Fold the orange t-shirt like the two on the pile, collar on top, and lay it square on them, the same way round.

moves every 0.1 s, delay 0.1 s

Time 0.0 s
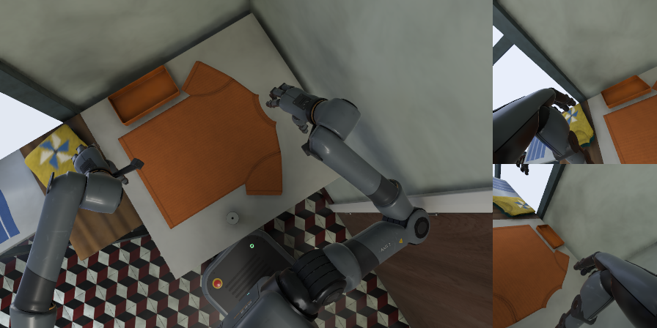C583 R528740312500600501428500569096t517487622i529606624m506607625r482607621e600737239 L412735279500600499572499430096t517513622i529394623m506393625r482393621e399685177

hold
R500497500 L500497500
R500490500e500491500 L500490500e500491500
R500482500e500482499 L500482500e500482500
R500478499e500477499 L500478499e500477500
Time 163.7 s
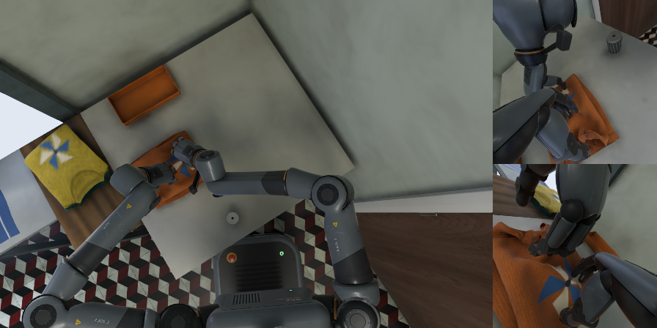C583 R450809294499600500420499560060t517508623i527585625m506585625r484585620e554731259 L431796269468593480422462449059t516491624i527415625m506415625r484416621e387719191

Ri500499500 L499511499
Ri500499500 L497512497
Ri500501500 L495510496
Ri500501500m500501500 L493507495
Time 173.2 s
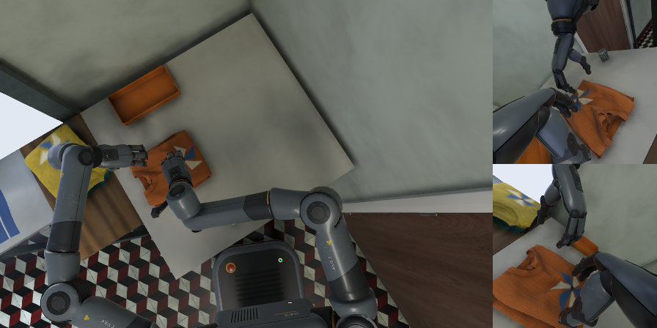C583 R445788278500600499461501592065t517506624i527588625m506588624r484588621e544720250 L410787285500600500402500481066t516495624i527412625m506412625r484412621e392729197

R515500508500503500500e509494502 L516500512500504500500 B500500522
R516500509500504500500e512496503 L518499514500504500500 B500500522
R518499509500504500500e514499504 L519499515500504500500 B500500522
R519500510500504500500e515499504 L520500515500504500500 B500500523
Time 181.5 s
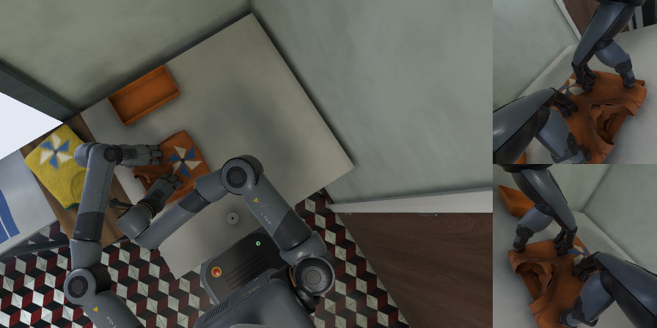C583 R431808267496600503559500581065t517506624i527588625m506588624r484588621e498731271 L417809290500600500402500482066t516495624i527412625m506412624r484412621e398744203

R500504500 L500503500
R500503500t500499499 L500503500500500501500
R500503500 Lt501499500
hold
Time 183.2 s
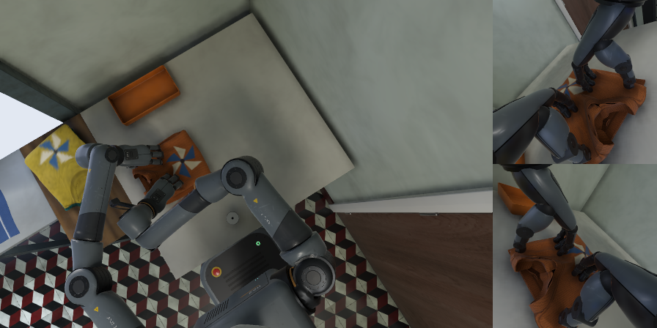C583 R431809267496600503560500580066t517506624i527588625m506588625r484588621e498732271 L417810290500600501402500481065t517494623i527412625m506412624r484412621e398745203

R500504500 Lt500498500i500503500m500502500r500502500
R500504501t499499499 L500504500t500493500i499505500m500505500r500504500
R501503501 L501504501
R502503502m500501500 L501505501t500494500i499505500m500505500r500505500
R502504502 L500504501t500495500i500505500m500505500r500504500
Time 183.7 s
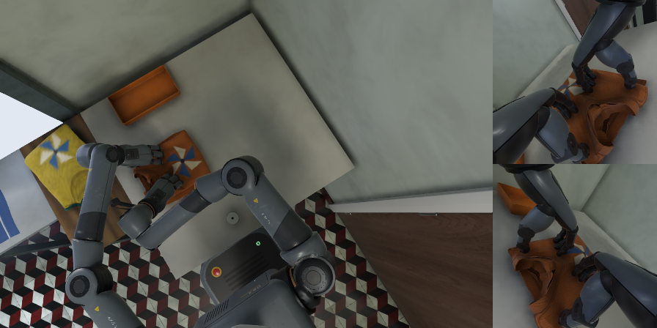C583 R431809267496600503559500580066t517505623i527588625m506587625r484588621e498732271 L418810290500600501402500482056t517489623i527416625m506416624r484415621e399745203

R502504502m500501499r500500501 L500504501i500505500r500505500
R503503502 L501505501t500496500i500505500m500504500r500505500
R503503502t499502501m500502500 L501505501t500496500i500505500m500504500r500505500
R502504503 L500504501i500505500m500504500r500505500
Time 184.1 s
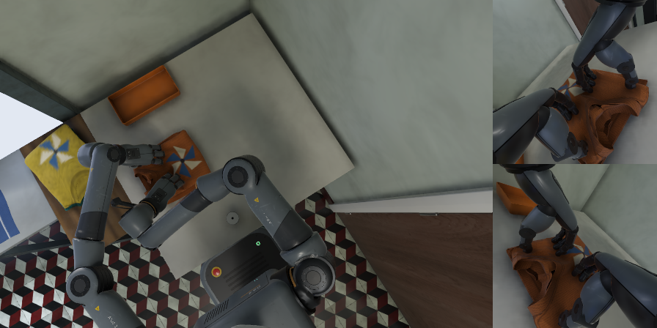C583 R432810267496600503559500581067t517504623i527588625m506587624r484588621e498732272 L419810290500600501402500482048t517485623i527420625m506420624r485421621e399745203

R502504503m500502501 L500504502t500496500i500505500m500504501r500506500
R503504503t500503500 L500505502i500505500m500504501r501506500
R503504503t500504500m500503501 L500505502t500497500i500505500m500504500r501506499
R503504503 L500505502t500497500i500505500m500505500r501506499
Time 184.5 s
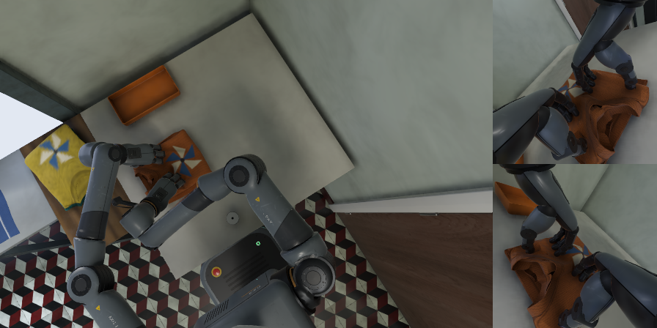C583 R433810268496600503559500581067t516504624i527588625m506587624r484588622e499731272 L419810291500600501402500482040t517481623i526424625m506425624r485428621e400745204

Rt500504500r500501499 L500505502t500497500i500505500r501506500
R502504503 L500504502t500496500i500505500m500504500
R503504503 L500505502i500505500m500504500r500505500
R503505503 L500505502t500496500i500505500m500504501r500506500
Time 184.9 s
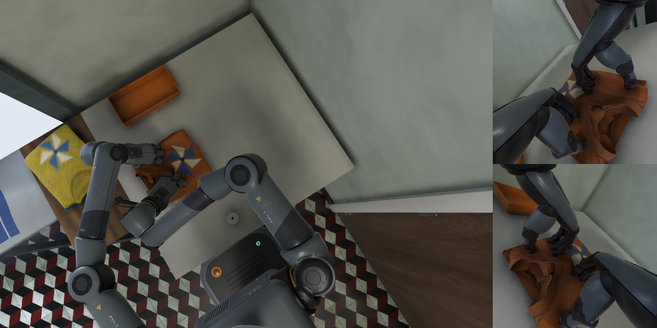C583 R433810269496600503559500581066t516505623i527588625m506588625r484589621e500731273 L420810291500600500402500482033t517478623i526428625m506429624r486434621e400745204

R503505503 L500504502t500496500i500505500m500504501
R503504503 L500505502t500496500i500505500m500504501r500505500
R503504503 L500505502t500496500i499506500m500505500r501506500
R503504503r500499500 L500505502t500495500i499506500m500505500r501506500
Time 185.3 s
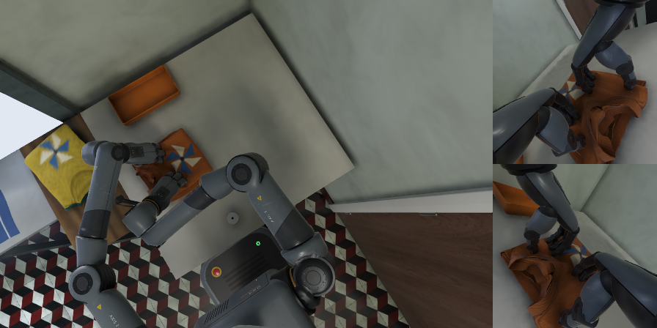C583 R434809269496600503559500581066t516505623i527588625m506588625r484589621e501731273 L421810291500600500402500482025t517475624i525432625m506434625r486441621e401745205

R503505503 L500505503t500495500i499506500m500505500r501506500
R503505503r500499501 Lt500495500i499507499m500505500r501506499
R503504503 L500505502t500495500i499507499m500505500r501506499
Rm500503500 L500505502t500494499i499507499m500505500r500505500
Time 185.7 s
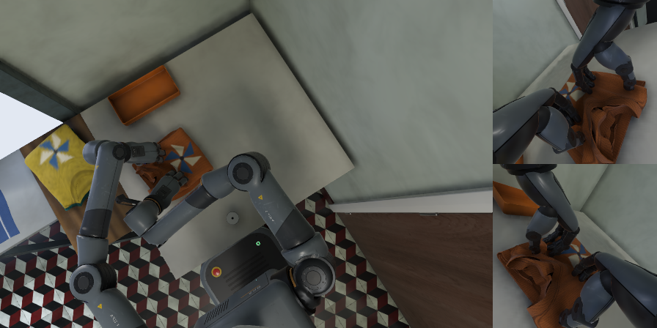C583 R435810270496600503559500581066t516505623i527588625m506588625r484588621e502731274 L422810292500600500402500482015t517470624i525438625m506440624r487448621e401745205

R502505502 Lt500494500m500505500
Rt501503501 Lt500494500i499506500m500505500
Lt500494500m500505500
Lt500492499i499507499m500505500
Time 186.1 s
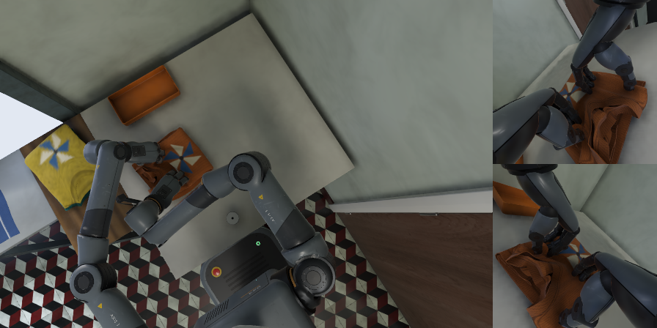C583 R435810270496600503559500581066t517505624i527588625m506589624r484588621e502731274 L423810292500600500402500482006t517467625i524442626m506445625r487452621e401745205

Rr500501500 L498505501t500496499i500502499m500506500
Lm500506500
L498505501t500490497i499507498m500502498
Rr500501499 Lt501480493i499512496m500504496
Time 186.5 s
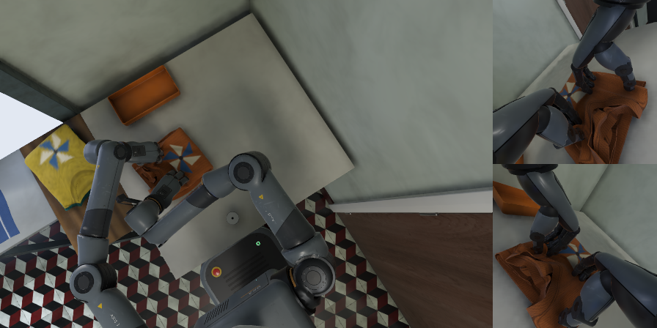C583 R435809270496600503559500581066t517505624i527588625m506589624r484588621e502731274 L423810292500600500402500482003t517466625i524444625m506449626r487452621e401745205

Rm500501501 Lt503471488i499517493m500507495
Rt500503500 Lt503471488i499517493
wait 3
Rt500503499r500500501
Rm500501500
hold
Rr500499500
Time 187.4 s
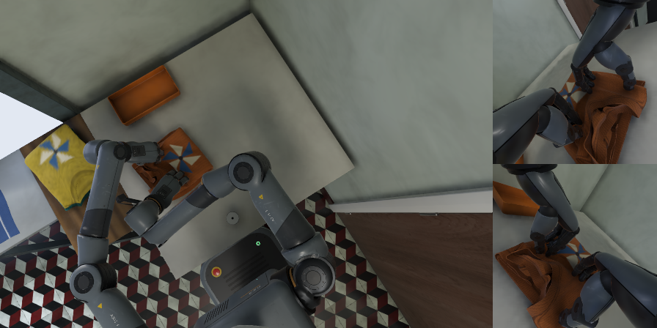C583 R435810270496600503559500581066t517506623i527588625m506588625r484588621e502731274 L422810292500600500402500482000t517462624i524446625m506447625r487452621e401745205

R501504501499500500500
Rt500503501
hold
Rt500501501i500501500m500502500r500501500 Lt503474489i499516493m500508496r500499500
L498504500t502488495i500504497m500497499r499490501
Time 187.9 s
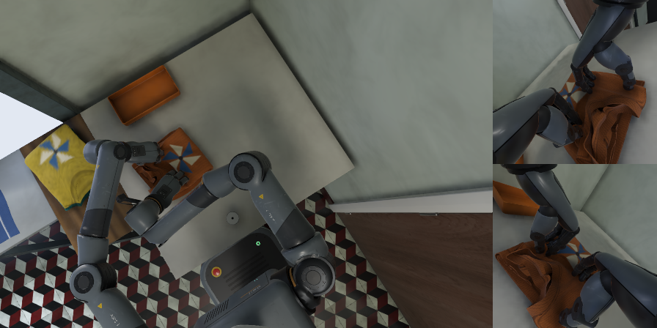C583 R435809270496600503559500581065t517506624i527588625m506588625r484588621e502731274 L422810292500600500402500482000t517462624i524446625m506447625r487452621e401745205

Ri500502499r500502500 L497504500t500512500i502483501m500480501r498477502
Rm500502500 L496505500t500528500i502476500m500476500r497468500
R501504501t500501500i500501500 L497504499t500532501i502477500m500473500
R501503501t499500500 L498504499t500521499i502476498m500477499r498484498
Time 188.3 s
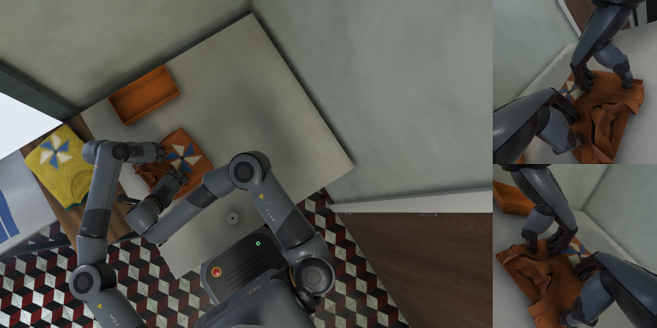C583 R435810270496600503559500581067t517506624i527589624m506589624r484589621e502731274 L421810292500600501402500481032t517478624i526430625m506429624r485426622e401745205

Rm500502501 L498504499t500511499i502480498m500482499r499488498
Rt500499500i500499500 L498504499t500506499i502484498m500488499r500496499
L498504499r500501500
L498503499i500496500m500496501
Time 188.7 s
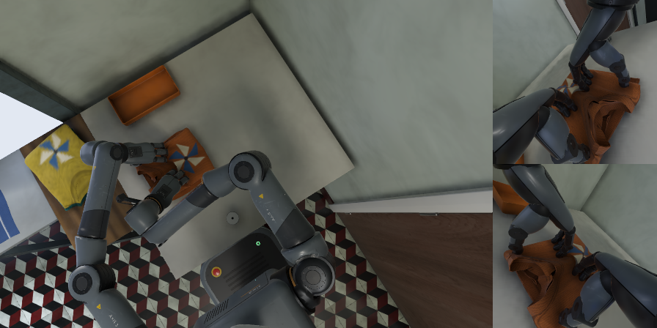C583 R435809270496600503559500581067t517505624i527589625m506590625r484589621e502731274 L420810291500600500402500481067t517493623i528409623m506410623r484413620e400745204

L498503499t500492501i499506502m500500502r500504501
Rm500501500 L498503499t501482500i499513502m500505502
L498503499t501473497i498519500m500509500
R500503501t499499500 L496504499t502473495i499519499m500509500
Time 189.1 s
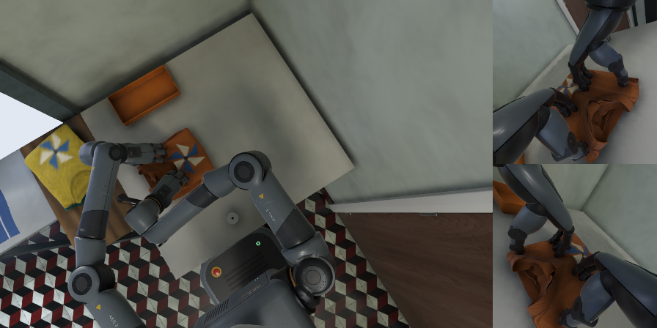C583 R436809270496600503559500581068t517505624i527589625m506589625r484589621e502731274 L419810291500600501402500481053t517483623i527414625m506412624r484417621e400745204

L495504499t501485497m500509500r500505500
L495503498t500496499i499509499m500507500r501509500
L495503498t499504502i500505500m500506501r501510500
L495504498t499506502r501507500
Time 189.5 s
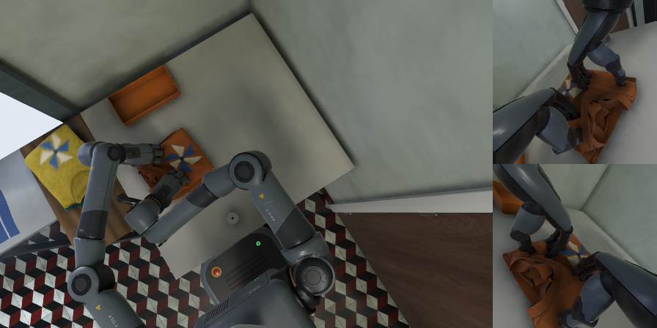C583 R436809270496600503559500581068t517504624i527589625m506589624r484589621e502731274 L418810291500600501402500482022t518464620i526428624m506422624r485424621e400745204

L495504498t499505502i500502500r500505499
L495503498t499504501m500502500r500504500
R500503500r500500499 L495504499t500503501r500503500
Lt500503501i500501500m500501500
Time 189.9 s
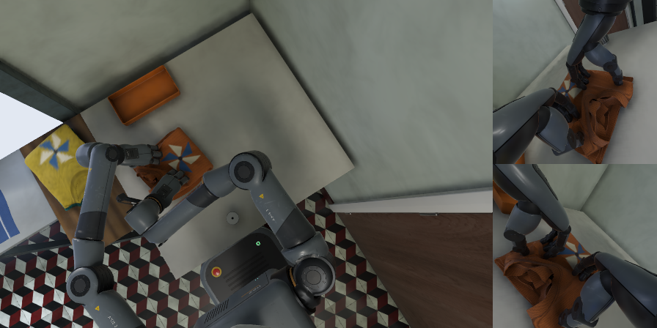C583 R435809270496600503559500581068t517504624i527589625m506589624r484589621e502731274 L417810290500600501402500482027t517470622i526428624m506425624r485431621e399745203

Lt500503501
Rt500499499 L499503500
Rr500500501
Lt500501500
R501503501m500501501 L498504500
Lt500501500
hold
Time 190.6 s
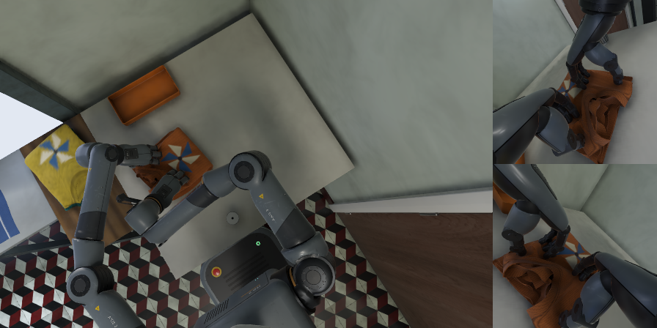C583 R436809270496600503559500581068t517504623i527589625m506589625r484589621e502731274 L417810290500600500402500482031t517474623i526427625m506425624r486432621e399745203

R500503500t500500501
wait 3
Rr500499500 Li500501500
hold
Rm500502499
hold
Lt500501500
hold
Rm500501501
Rt500501500i500499500m500500501
R501503499t500503500i500497500m500499500r501494500 L498503498t500501500r500499500
R501503497500499500500t500508500i500495500m500498500 L498503496500499500500t500503500i500501500r500497500
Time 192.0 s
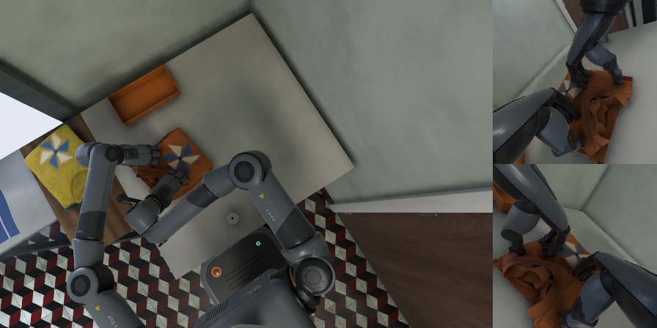C583 R436809270496600503559500581067t517505624i527588624m506589624r484589621e503731274 L417810290500600500402500482032t517475623i526427625m506425624r486432621e399745203

R502503495500498499500t500510500i500494500m500497500r501494500 L498504494500497500500t500504500i500500501m500502500r500495500
R503503493500497499500t500507500m500497500r500496500 L497503492499497501500t500504500i500499500
R503503492500497500500i500497500m500496500r500495500 L497503491499497501500i500500499m500502501
R503502492500497500500i500497500m500496500r500495500 L498503491500497501500i500501499
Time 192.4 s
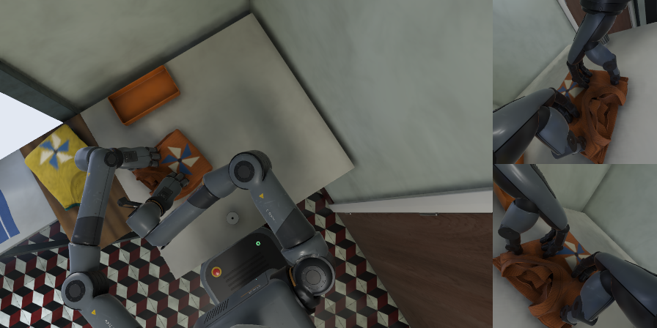C583 R436809268496600503556500583055t518513624i527582624m506586624r484583621e503731275 L416810288500600500402500478036t517479623i526426625m506426624r485427621e396745200

R503503492500496499500r500495500 L498503490500497500500
R503503491500496499500m500498500r500495500 L498503489499496500500
R503502490499496500500i500499500m500498500 L497503488499496500500
R503503490499496500500i500499500r500497500 L497503488499496500500i500502501
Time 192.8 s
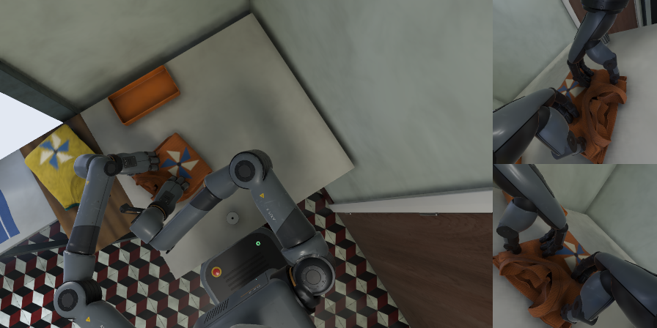C583 R437809265496600503551500586051t518514624i527580624m506582624r485578621e503730275 L416810284500600501404500473036t517479623i526426624m506427625r485427621e392745195

R503503490500496500500r500497500 L498503488499496501500
R503503490500497499500i500499500m500499500 L498503489500496501500
R504503490500497499500 L497503489500497500500
R503502491500496500500i500499500 L497503489499497500500
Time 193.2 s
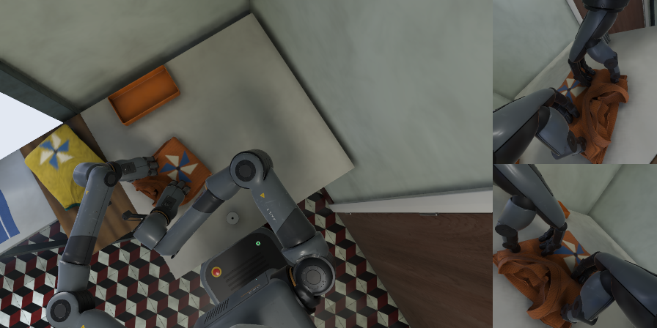C583 R438809261496600503547500588049t518514624i527579624m506581624r485575621e503730275 L415810279500600501406500467036t517479623i526427625m506427625r485427621e388745188

R503502492499497500500 L498503490499497500500m500500499
R503503492499497499500 L498504491499497501500i500502499
R502503493m500499501 L498503492499497501500
R502502494500498500500r500499500 L498503493
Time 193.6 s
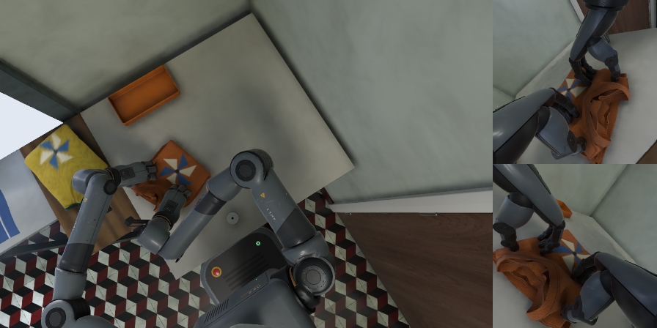C583 R439809258496600502542500591049t518514624i526579625m506581624r485575621e504730275 L415810275500600500407500463036t517479623i526427625m506427624r485427621e385744184

Rt499500500i500499500 L498503495500499500500
Rm500499500r500498500
hold
Rm500499500 Lm500501501
hold
Rm500499500 Li500503500
Ri500499500
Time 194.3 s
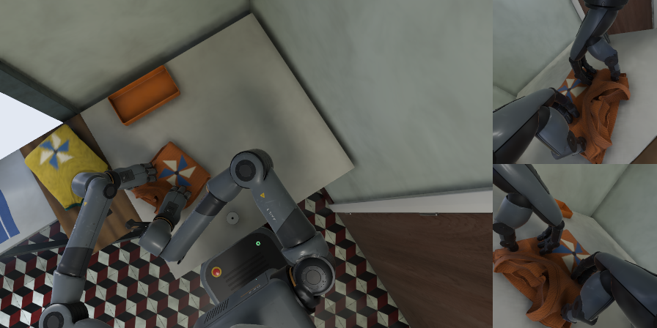C583 R440809257495600502541500591048t518514624i526578625m506580625r485574621e503730275 L415810274500600501408501462036t517479623i526427625m506427625r485427621e384744181

R501498499 L499499499499500501500
R501492499498500500500 L499492500499500502500
R501486501498500500500m500499500 L500486501499500502500
R502481503498500500500t499501500 L503481503499499502500m500499500
R505479506497500500500t499500500i500502500r500503500 L506479506498499503500i500499500
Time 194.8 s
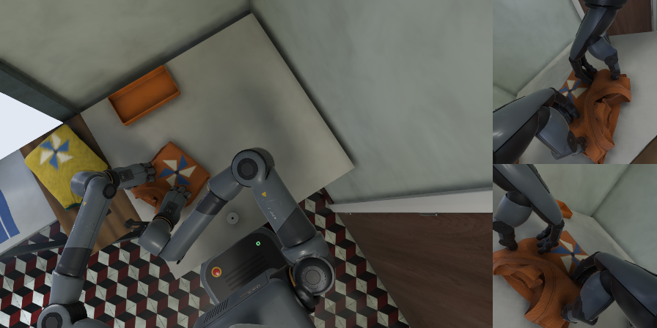C583 R440806257495600500541502591048t517514624i526578625m506579625r485573621e505728276 L415807274499600500408499462034t517479623i526429625m506428625r485427621e384742181

R507478509496500500500t500494500i501507500m500506500r499512500 L508478509498500503500i500498500
R508481510497501500500t500491500i501510500m500509500r499514500 L510481512499500503500
R505490506 L506489508
R502497502499500500500
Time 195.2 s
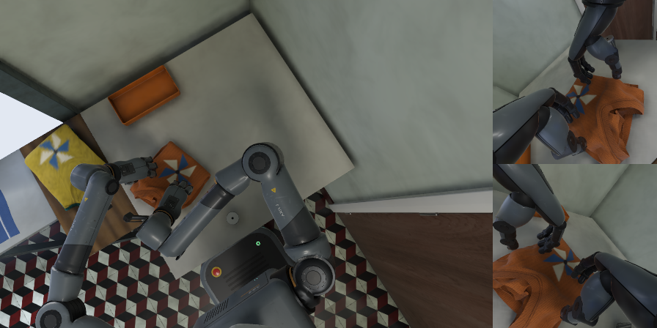C583 R443797260495600496542506591058t517510624i527584625m506584625r484583622e511724279 L418798278494600498408494461036t517480623i526428625m506427625r485427621e385738185

hold
hold
hold
R506498506t500503500i500497500m500498500r500498500 L505497507t500498500i500502500m500503499r500503500
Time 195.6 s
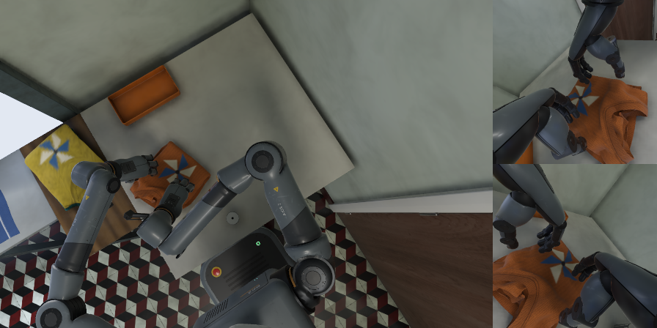C583 R443796260495600495542507591065t517506624i527588625m506588625r484588621e512723279 L418797278494600498408493461036t517480623i526427625m506427625r485427621e385738186

R512495511499501500500t500508500i499492500m500492500r501493500 L510495514500499501500t500497500m500502500r500504500
R516495516498502501500t500512500i499488500m500488500r501489500 L515494520499498502500t501485497i499508498m500505498
R519495518498502501500t500511500i499488500m500488500r501489500 L517494523t500497500i500502500m500502500
R520496520498502500500t500510500i499489500m500489500r501488500 L518494525499498501500t501491498i500506499m500504499
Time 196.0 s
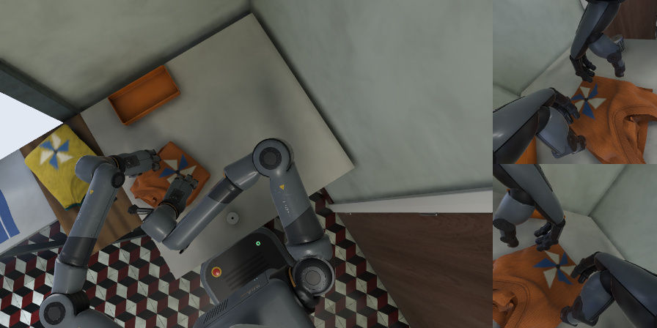C583 R447795264494600494543508590051t517513624i527580625m506581625r484581621e518722281 L421796283493600497409492460028t517474623i526431624m506429624r485430621e388737191

R520498520498502500500t500508500i500495500m500495500r501494500 L518496525499498502500t500505502i500498501m500500501
R520500520498502500500t500502500i500496500m500496500r500496499 L518499525500498502500
R520502519498502500500t500503500 L518502524500497502500e520495523
R517505517498503500500t501505499i500496499m500497499r500499500 L516505521499497503500e521498522
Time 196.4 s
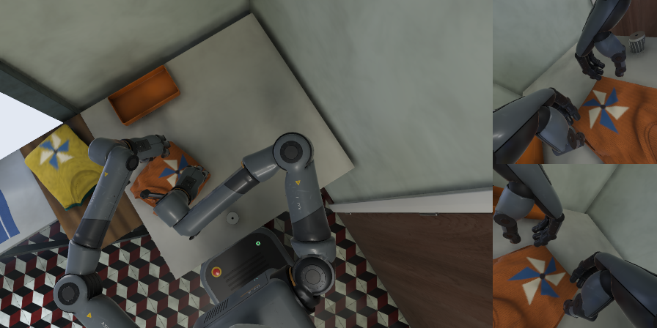C583 R456794273493599491545511589031t517523624i526570625m506571625r485571621e530721284 L429794294491599495410489457025t517473623i525432624m506431624r485431621e396737202

R514508514498503500500t500502500i500499500m500499500 L514507518499498503500t500501500e520501518
R510510511498502501500i500501500 L511510515500498502500
R508511509498502501500 L508511512500498502500
R506511506498502500500e504500500 L506512508500498502500
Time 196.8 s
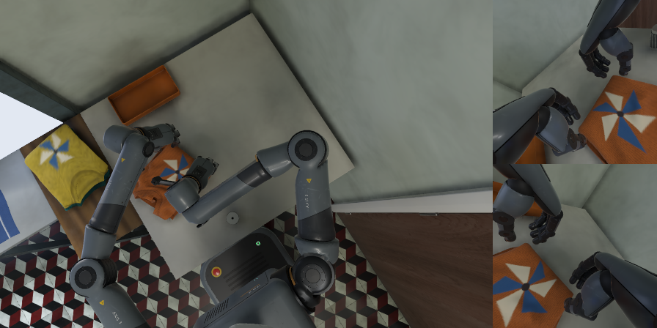C583 R463797279492599488548514586027t517525624i525568624m506569625r485570621e539722285 L436797302487599493412485454027t517475624i526431625m506431625r485431621e405737210

R504511504499502500500e501500500 L505512505500498501500
R502509502499502500500e502505501 L502511502500498501500
R501508501e501505501 L500509501
hold
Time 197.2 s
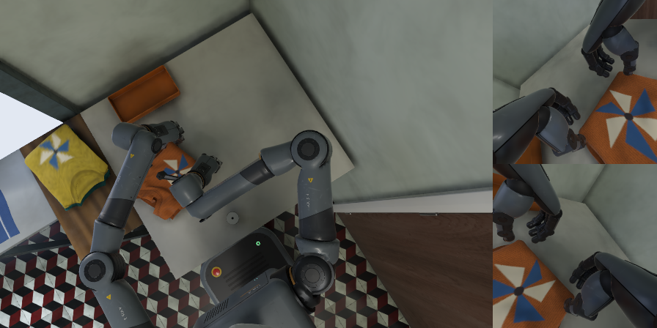C583 R465801281491599486551517584028t517525624i526569624m506569625r485570621e540724285 L438802305485599492414483452028t517475624i526431625m506431625r485431621e409739213

hold
R500500499
hold
L501500500
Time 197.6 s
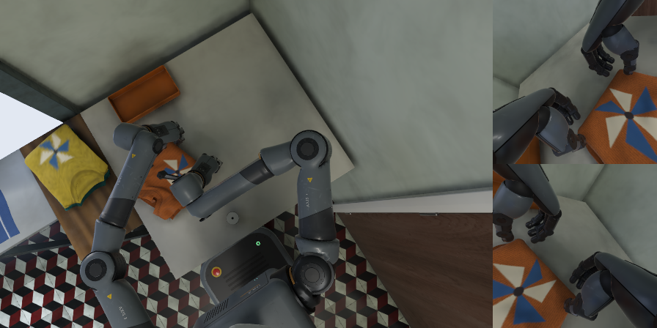C583 R465803281491599486551517584028t517525624i526569624m506569625r485570621e540724285 L438803305485599492414483451028t517475624i526431625m506431625r485431621e410739213

R500503500 L501503499499500500500
R500505500 L501505499
R501507500499500501500 L502507499
R501508500 L502508498
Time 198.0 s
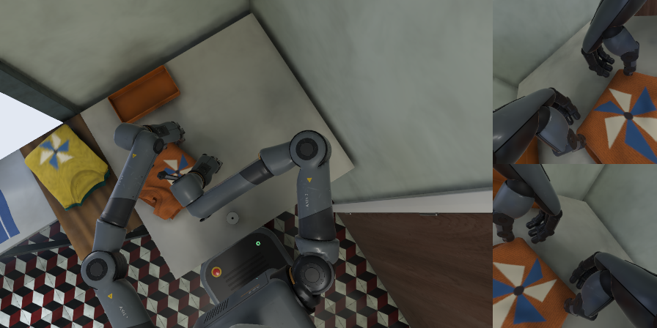C583 R465804281491599486551517584028t517525624i526569624m506569625r485570621e540725285 L438804305485598491414482452028t517475624i526431625m506431625r485431621e410740213

R501508499 L502509498
R500508499 L501508498500499500500
R500507500 L502507498
R501506500 L501506499
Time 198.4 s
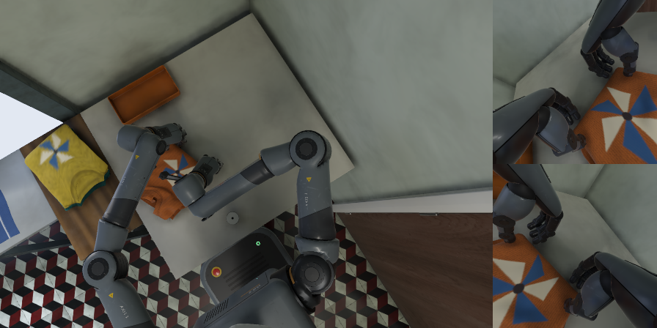C583 R465807281491598485551518584028t517525624i526569624m506569625r485570621e540727285 L439808304485598491415482451028t517475624i526431625m506431625r485431621e410742213

hold
R500501500
hold
hold
hold
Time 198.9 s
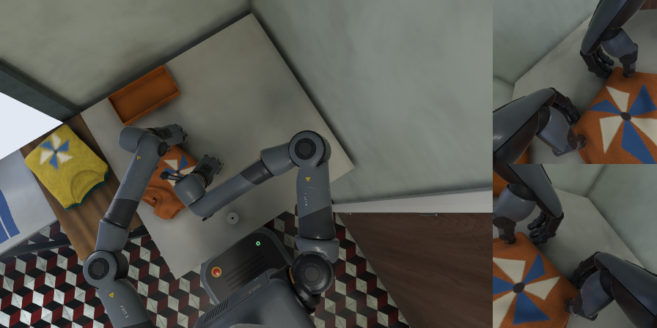C583 R465809281491598485551518584028t517525624i526569624m506569625r485570621e540728285 L439810304485598491415482451028t517476624i526431625m506431625r485431621e410742213

hold
R500501500 L500501500
R500502500 L500503500
R500503499 L500504500
R500503499 L500503500
R500503500 L500503500
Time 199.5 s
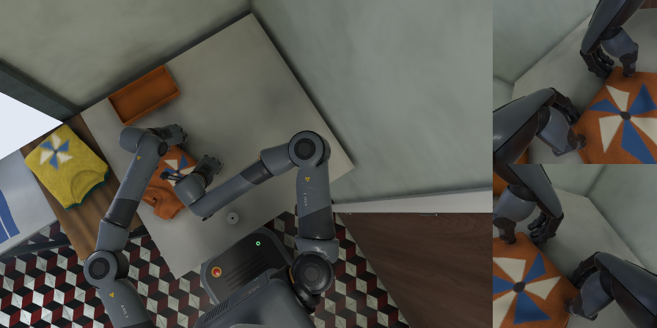C583 R465810281491598485551518584028t517525624i526569624m506569625r485570621e540728285 L439811304485598491415482451028t517475624i526431625m506431625r485431621e410743213

R501503500 L500503499
L500504499
R500502500 L500504500
R500502500 L500503500t500500499
